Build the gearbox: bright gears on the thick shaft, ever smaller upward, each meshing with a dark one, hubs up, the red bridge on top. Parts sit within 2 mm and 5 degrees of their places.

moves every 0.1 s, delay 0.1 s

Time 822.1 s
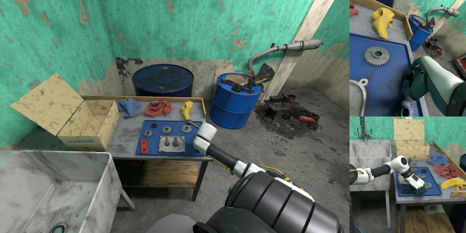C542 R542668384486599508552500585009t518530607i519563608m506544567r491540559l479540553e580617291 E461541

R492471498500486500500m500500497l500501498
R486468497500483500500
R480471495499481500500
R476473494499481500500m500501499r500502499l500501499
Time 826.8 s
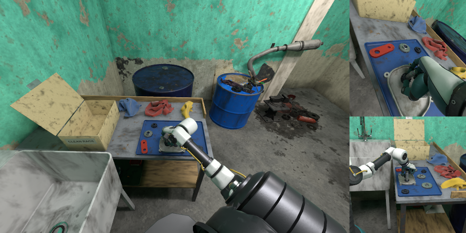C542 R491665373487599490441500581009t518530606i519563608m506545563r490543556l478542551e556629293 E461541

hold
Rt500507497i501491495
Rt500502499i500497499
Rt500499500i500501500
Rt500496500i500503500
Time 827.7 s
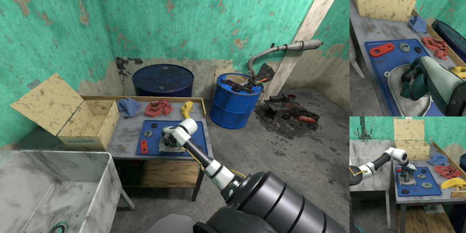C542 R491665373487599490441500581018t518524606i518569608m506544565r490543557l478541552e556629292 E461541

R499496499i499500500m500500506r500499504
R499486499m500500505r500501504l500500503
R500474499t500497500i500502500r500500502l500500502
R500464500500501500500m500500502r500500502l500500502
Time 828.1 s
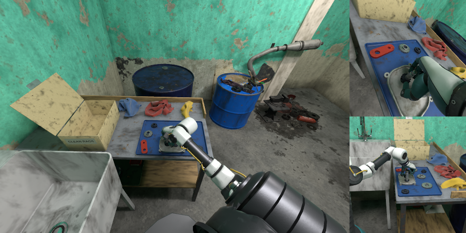C542 R491662373487599490441500581018t517524606i517570608m506544573r490542563l478540557e556629293 E461541

R502463501500503500500l501499502
R508468507499505501500r500499501
R515476516499508501500r500499501
R526489527499511502500
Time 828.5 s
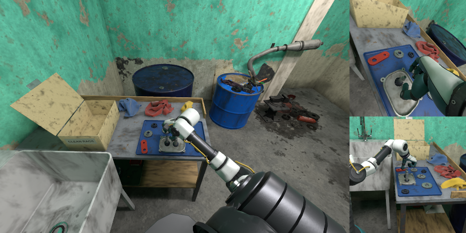C542 R493650375486599490445500584022t517521606i517573608m506544574r490541565l479539559e561625298 E461541

R534502534499513503500
R538512538498515503500t499500500r500500501
R538517538499515503500
R536521537499515503500
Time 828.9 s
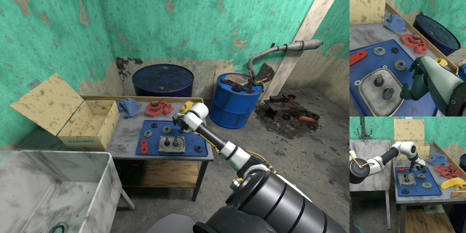C542 R506651389481598491462501592022t517521606i517573608m506544574r490540566l479539559e569616304 E461541

R534523535500515503500
R528522528500512503500
R521520520500509502500
R511511511
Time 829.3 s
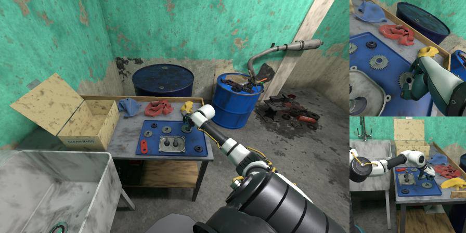C542 R519661402475597494479501598022t516521606i517573608m506544574r490540566l479539559e569614306 E461541

R503504503501502500500
R500499499
hold
hold
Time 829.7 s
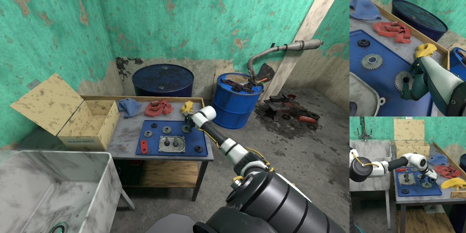C542 R521663404474597495482500598022t516521606i517573608m506544574r490540566l479539559e568615307 E461541

hold
hold
R499507499
R499515499500501500500
R499516499
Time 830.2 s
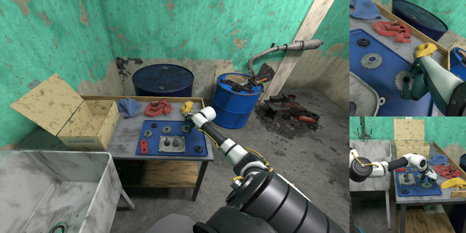C542 R520665404475597495481500598022t516521606i517573608m506544574r490540566l479539559e567615307 E461541

R499509499
R500503499
R500500499
Rt500499500
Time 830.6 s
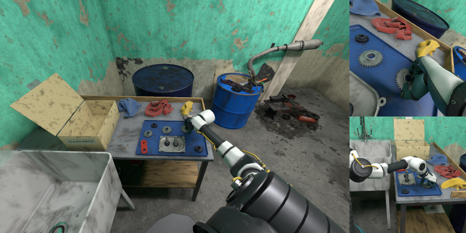C542 R520669404474597495482500598022t517521606i517573608m506544574r490540566l479539559e565617306 E461541

Rt500505500i500495500
hold
hold
Ri500495500
Rt500497500i501495500
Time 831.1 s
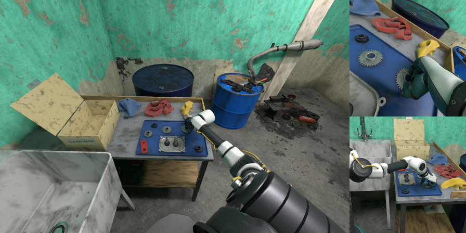C542 R521669404474597495482500598017t517524606i517569608m506544574r490540566l479539559e564617306 E461541

Ri501495500
Rt500499500i500499500
Rt500504499i500497498m500500499r500500499l500500499
Rt500510498i501493496m500500497r500500497l500500498
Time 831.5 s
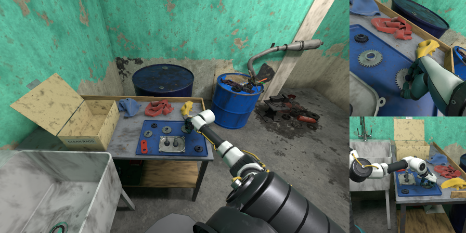C542 R521669404474597495482500598016t517523606i518564608m506544574r490540566l479539559e564617306 E461541

Rt501512497i502490495l501500497
Rm500500497r500500497
Rt501511497i502488495m500500497r500500497l501501497
Rm500500497r500500497
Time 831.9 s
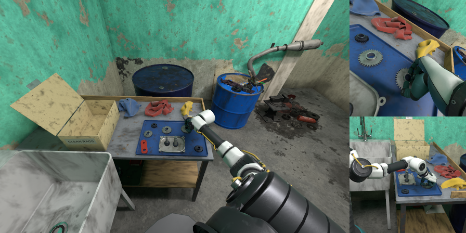C542 R521669404474597495482500598013t517526606i518565608m506544571r490540563l479539557e564617306 E461541

Ri502487494m500500497r500500497l500500498
Rm500500497r500500497l500500498
hold
R499495499m500500497r500501497l500501498
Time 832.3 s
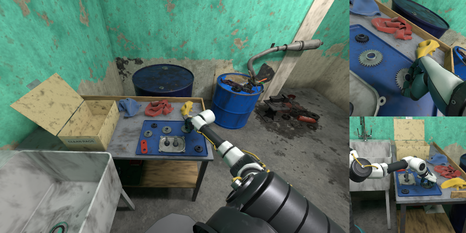C542 R521669404474597495482500598013t517527606i517565608m506544567r490540560l479539554e565617306 E461541

R499485498
R496470494t499508496i502489495m500500497
R493457488t499510495i502488494m500501498r499501499l500501499
R488454479500501500500
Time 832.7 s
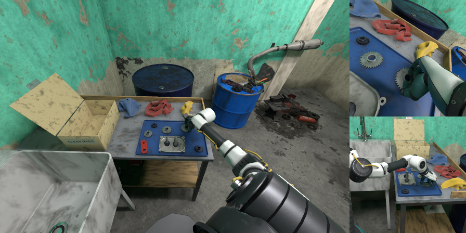C542 R520664403474597495482500598013t518527607i517565608m506544564r490541557l479540552e567616305 E461541

R484458470i503487493
R479466463t500510495r500501499l500501499
R476475459
R474483456499501500500
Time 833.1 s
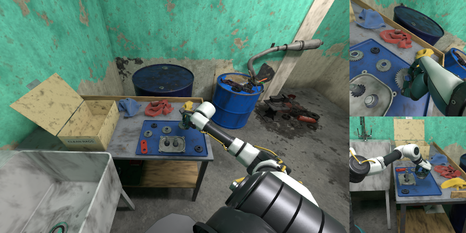C542 R514649393475597496484500599013t518527607i518565609m506545563r490542557l478541551e577610304 E461541

R475491455
R478499461
R483506472500500500500
R490507484
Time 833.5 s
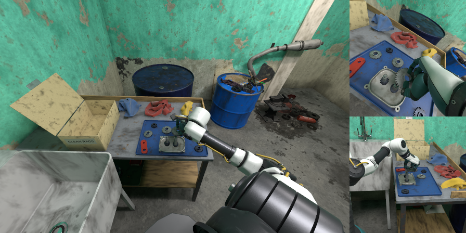C542 R505645376475597496485500599013t518527607i519565609m506545563r490542556l478542551e578614298 E461541

R495504493
hold
hold
hold
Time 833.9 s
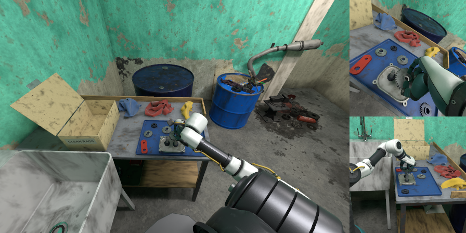C542 R503648372475597496485500599013t518527607i519565609m506545563r490542556l478542551e575619294 E461541

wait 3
R500499500
R500501501
R500506500
R500509499
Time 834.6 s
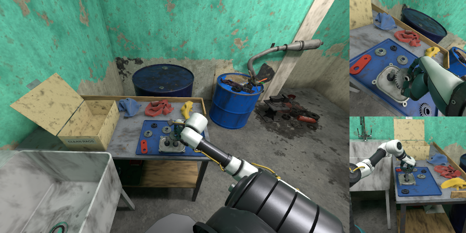C542 R503648373475597496485500599013t518527607i519565609m506545563r490542556l478542551e575619294 E461541

R500511499
R499510499
R499508499
R499506499
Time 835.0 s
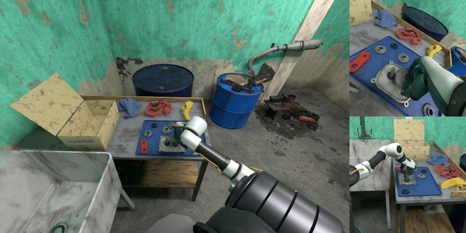C542 R503653373475597496485500599013t518527607i519565609m506545563r490542556l478542551e573622291 E461541

hold
hold
hold
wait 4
R499504499
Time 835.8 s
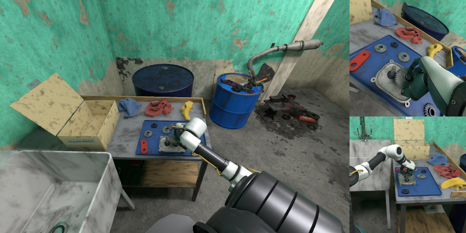C542 R503655373475597496485500599013t518527607i519565609m506545563r490542556l478542551e572623290 E461541

R499510499
R500515499
R500516500
R499515499
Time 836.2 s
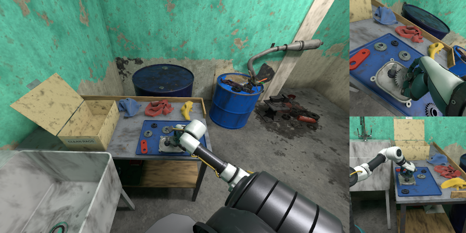C542 R503659373475597496485500599013t518527607i519565609m506545563r490542556l478542551e570624289 E461541

R499512499
R499508499
R500504500
R500501500
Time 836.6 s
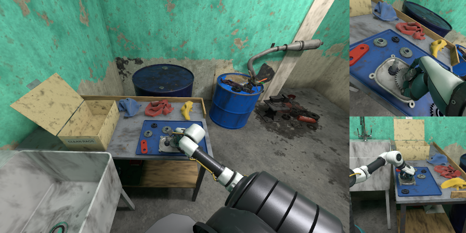C542 R503664373475597496485501599013t518527607i519565609m506545563r490542556l478542551e568627286 E461541

hold
hold
R499499499t500505498i500493497
Rt500499500i500499500
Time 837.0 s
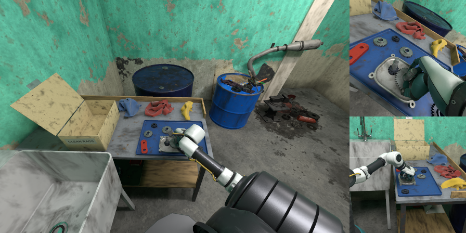C542 R503665373475597496485500599013t518527607i519565609m506545563r490542556l478542551e567627286 E461541

Rt500498500i500502500
Rt499495500i500504500
Rt499493500i499508500m500499503r500499502l500499501
Ri499508499m500499507r500497503l501497503
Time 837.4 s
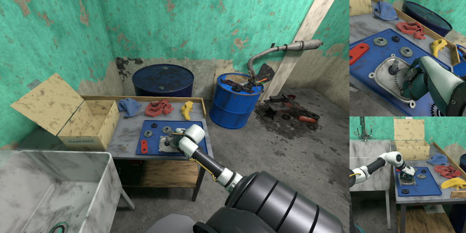C542 R503665373475597496485500599018t517524607i518568609m506545563r490542556l478542551e567627286 E461541

Rt499499500i498506499m500498507r500498506l500499504
Rm500499507r500499504l501498504
R500493500i499499500m500500505r500500503l501499506
R500481500t500502499i500498500r500500502
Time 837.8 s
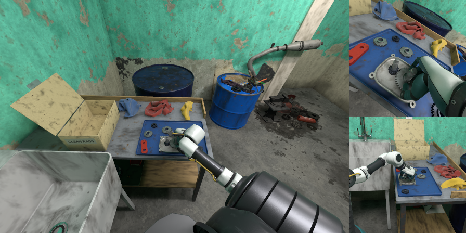C542 R503665373475597496485500599023t516521607i516575608m506543571r490540561l478540555e567627286 E461541

R499468500m500501502r500500504
R498462499500499500500t501506498i501496498m500500499r500500502l500501500
R494461504500497499500t500501500i500498499m500500501r500500503l500500501
R489465510500494498500t500505499i501494498m500500498r500501499l500500499
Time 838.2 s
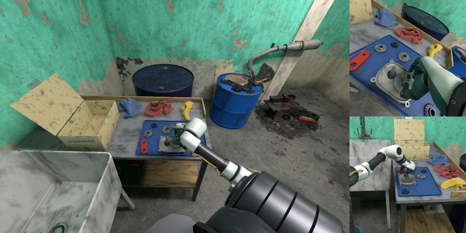C542 R503653373475597496484500599018t517524605i517571607m506544573r490540564l479539559e572623290 E461541

R480473521501492498500t500499501i500499501m500500501r500500501l500500501
R470486531501491498500t501504499i501495499m500500498r500501498l500501498
R463498538501490498500t500497501i499502502m500500502r500500502l500500501
R460508540501490497500
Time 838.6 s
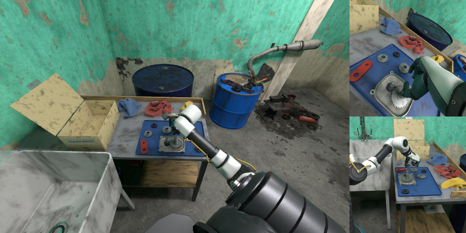C542 R494645383478597494473500596014t517526605i518567606m506543572r490540564l478539558e561623299 E461541

R461515539501490497500r500500502
R462519538501489497500
R465522536502489497500
R467523534503490497500
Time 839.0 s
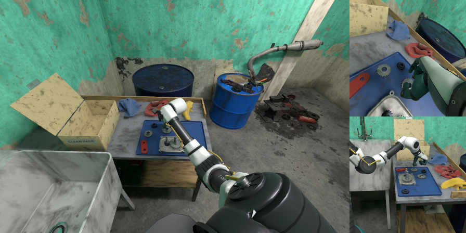C542 R480652398483598491459501591019t517523606i517570608m506544574r490540566l478539560e534624309 E461541

R471523530503492498500
R476521525502494498500
R483518518502496499500
R492510509
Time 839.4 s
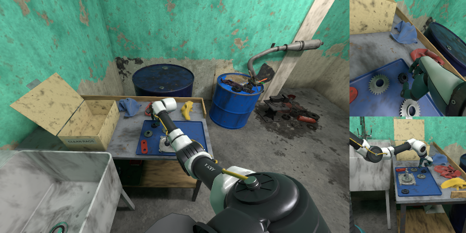C542 R468661409486599490449501586019t517523606i517570608m506544574r490540566l478539560e516614317 E461541

R499503502501499500500
hold
hold
hold
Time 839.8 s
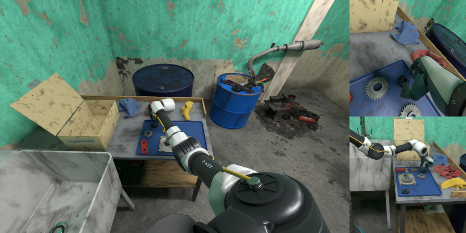C542 R467663411487599491447500585019t517523606i517570608m506544574r490540566l478539560e513611320 E461541

hold
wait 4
R501498497
hold
hold
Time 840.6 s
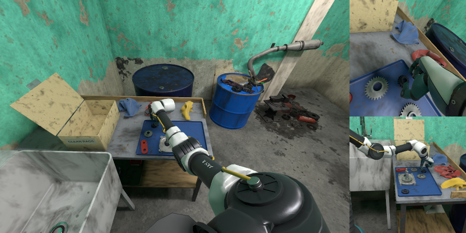C542 R467663411487599491448500585019t517523606i517570608m506544574r490540566l478539560e513611319 E461541

hold
R500503498
R501508497
R500511496
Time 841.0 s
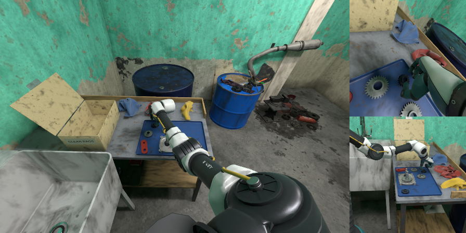C542 R468664411487599491448500585019t517523606i517570608m506544574r490540566l478539560e513611319 E461541

R500510497501501500500
R500507498
R500504499
hold
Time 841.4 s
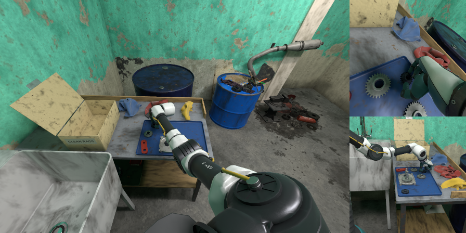C542 R468668410487599492448500586019t517523606i517570608m506544574r490540566l478539560e513612318 E461541

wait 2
Rt501505500i501495500
hold
R500498498i501495500
Ri500495500
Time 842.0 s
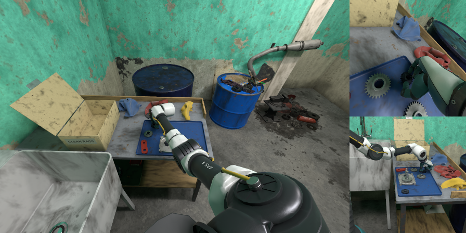C542 R468669410487599492448500586014t517526606i517567608m506544574r490540566l478539560e513612318 E461541

Rt500501500i500495500
Rt500498500i500499499
Rt500502498i501496497m500500499r500500499l500500499
Rt500507497i501493496m500500497r500500497l501500497
Rt501510496i502490495
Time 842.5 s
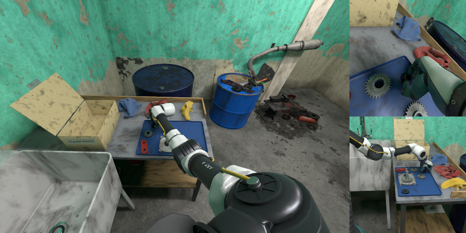C542 R468669410487599492448500586011t518528606i518563607m506544574r490540566l478539559e513612318 E461541

Rm500500497r500500497
Ri502490496m500500497r500500497l501501497
Rt500505498i501493498m500500497
Rt499503498i500494498m500500497r500500497
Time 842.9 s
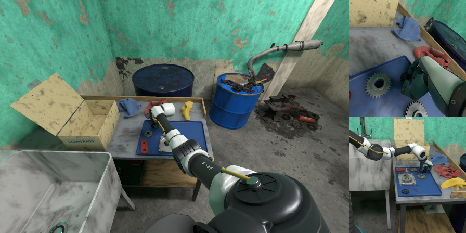C542 R468669410486599492448500586009t518529606i518563608m506544570r490540562l479540556e513612318 E461541

Rt499503498m500500497r500500497l500500498
Ri501494498m500500497l500500498
R500496498m500500497r500501497l500500498
R501487497500499499500
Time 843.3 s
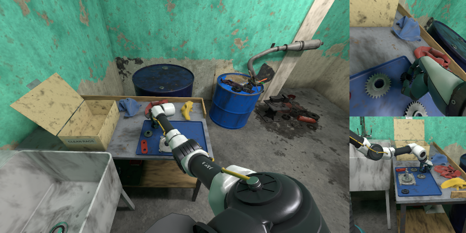C542 R468669410486599492448500586009t518529606i518563608m506544566r490540559l479540553e513612318 E461541

R503476494500498500500m500501497l500501499
R509465485500497500500
R515462474500496500500t499504498i501493497r499501499l500501499
R521464465500496500500t500505497i502491496l500501499
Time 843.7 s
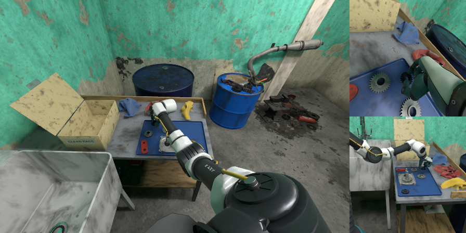C542 R470659407487599492446500584009t518529606i518563608m506545563r490541557l479541552e517615316 E461541

R524469459499495500500t500506497i502490495
R527475455499495500500t500508497i502489495r500501499
R528480454499495500500t500509496i502488494
R529486452499495500500
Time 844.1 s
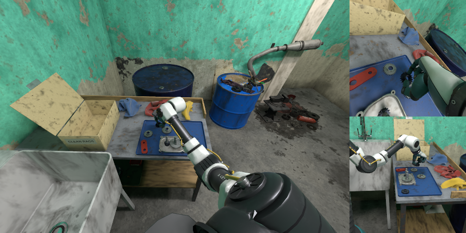C542 R480648391488599492441499581009t518529607i518563608m506545563r490542556l478542551e533623309 E461541

R528491453499495500500
R522498462499496500500
R514503473
R507504485
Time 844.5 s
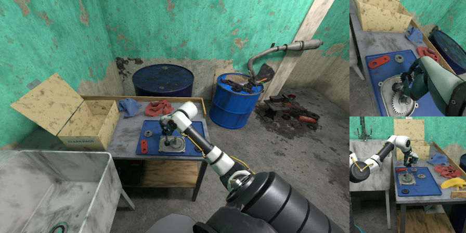C542 R489646375488599491437500577009t518529607i518563609m506545563r490543556l478542551e556624302 E461541

R502502494499499500500
hold
hold
hold
